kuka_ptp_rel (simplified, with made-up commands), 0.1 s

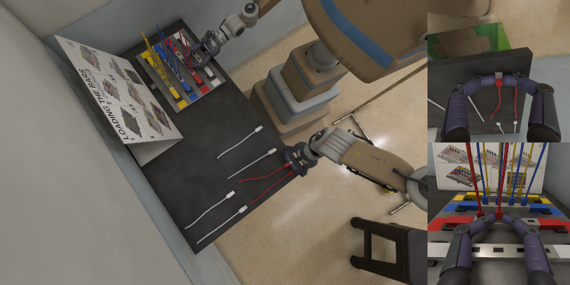R joints -6 4 -11 88 0 -5 93, 494 -212 37, 95 17 -26, 17 -98 1, 8, tips 0 -13 144, 0 12 146. L joints 79 49 -123 117 -49 -36 64, 312 317 1, 22 2 -97, -9 100 0, 8, tips 0 13 128, 0 -12 130. Torso joints 532. Base. Camera 629 321 860, -11 -22 -97, -91 42 0

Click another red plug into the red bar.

R: PTP_REL {A1 -0.06, A2 0.01, A3 0.01, A4 0.19, A5 0.00, A6 -0.12, A7 0.00}
R: GRIP(9.6)
R: SET_index({index_x 0.0, index_y 1.1, index_z 0.1})
L: GRIP(0.0)
